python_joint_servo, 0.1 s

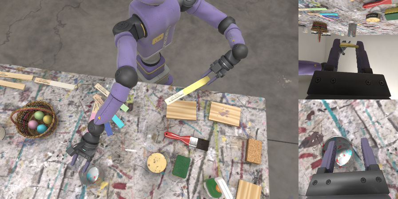R joints 114 26 124 70 143 12 -96, 360 -620 185, 35 -79 -50, -92 -40 0, 44. L joints 64 35 -44 94 -77 83 -46, 382 26 207, -8 -76 -64, 99 -10 0, 28. Torso joints 379. Camera 596 -444 1113, -30 21 -93, 60 80 -1
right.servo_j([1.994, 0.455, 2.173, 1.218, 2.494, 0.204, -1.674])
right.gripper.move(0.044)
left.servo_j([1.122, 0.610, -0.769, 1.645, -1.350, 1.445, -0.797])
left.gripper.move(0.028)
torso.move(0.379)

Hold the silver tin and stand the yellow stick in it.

right.servo_j([1.993, 0.454, 2.172, 1.218, 2.494, 0.204, -1.674])
left.gripper.move(0.000)
